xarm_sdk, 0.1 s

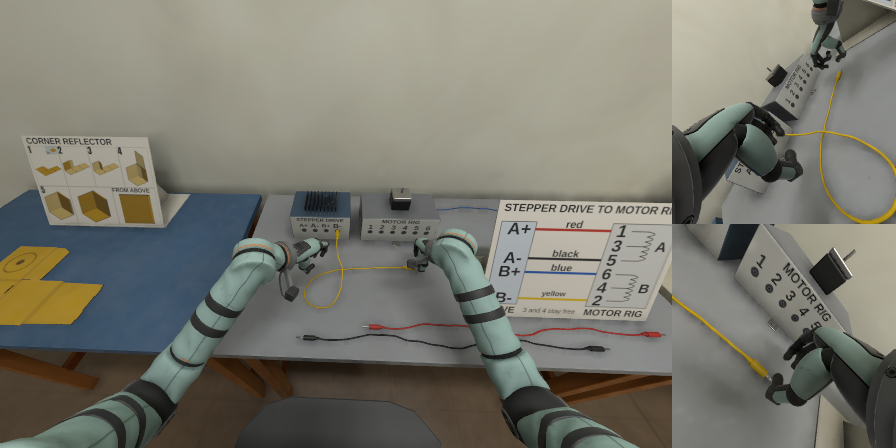R 511 -216 38, 0 0 -100, 100 0 0, 14, tips 14 21 90, 14 58 91, 5 37 62. L 456 65 104, 23 -18 -96, -75 60 -30, 14, tips 14 -21 90, 15 -58 91, 5 -37 62. Base. Camera 105 3 598, 70 3 -71, 4 -100 0
right.set_servo_cartesian([511.4, -216.1, 38.2, -179.9, 0.0, 90.0])
right.set_gripper_position(145)
right.move_thumb(13.9, 21.0, 90.4)
right.move_index(14.2, 58.1, 91.5)
right.move_middle(5.0, 36.6, 62.3)
left.set_servo_cartesian([455.8, 64.7, 103.8, -162.8, 0.2, -128.6])
left.set_gripper_position(148)
left.move_thumb(14.2, -20.5, 90.1)
left.move_index(14.5, -57.6, 91.4)
left.move_middle(5.0, -36.6, 62.2)
base.move(0.0, 0.0, 0.0)

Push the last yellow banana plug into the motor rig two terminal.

right.set_servo_cartesian([512.1, -209.3, 30.6, -179.9, 0.1, 90.0])
right.move_thumb(13.9, 20.7, 90.5)
right.move_index(13.8, 58.5, 91.8)
right.move_middle(4.7, 36.8, 61.6)
left.set_servo_cartesian([455.9, 64.6, 103.8, -162.8, 0.2, -128.6])
left.set_gripper_position(149)
left.move_thumb(14.2, -20.4, 90.1)
left.move_index(14.5, -57.2, 91.3)
left.move_middle(5.0, -36.8, 61.7)
